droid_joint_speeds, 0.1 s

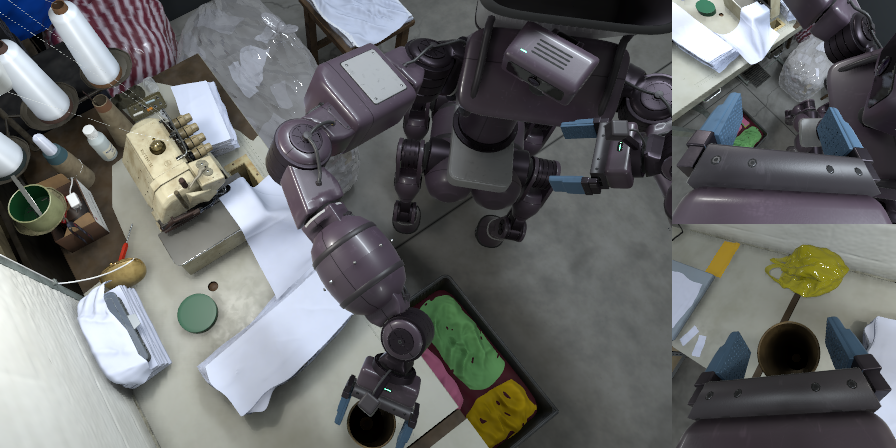R joints 143 67 -100 86 -126 59 78, 947 -230 274, 80 -18 -57, -22 -98 0, 94. L joints 110 53 -16 134 -67 75 16, 471 20 407, -15 -82 -55, -99 14 6, 94. Torso joints 68. Camera 957 -271 1156, -37 -8 -93, -18 98 -2

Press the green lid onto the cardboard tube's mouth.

[0.00, 0.00, 0.00, 0.00, 0.00, 0.00, 0.00, 0.00, 0.00, 0.00, 0.00, 0.00, 0.00, 0.00, 0.00, 0.00, 0.000]
